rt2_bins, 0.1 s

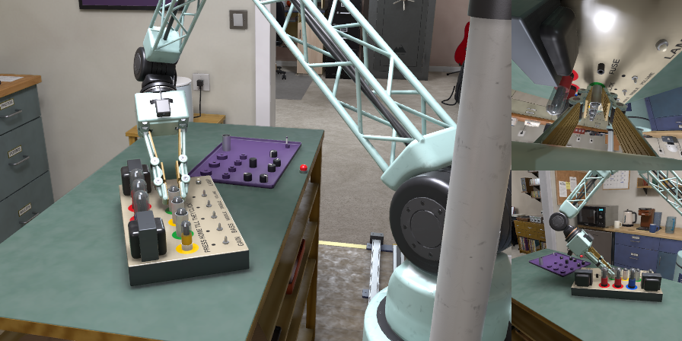R 669 -154 85, -51 49 -71, -69 -72 0, 25. Base. Camera -98 750 595, 48 -80 -37, -86 -52 -1

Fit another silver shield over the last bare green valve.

0 128 128 128 128 128 128 197 128 128 128
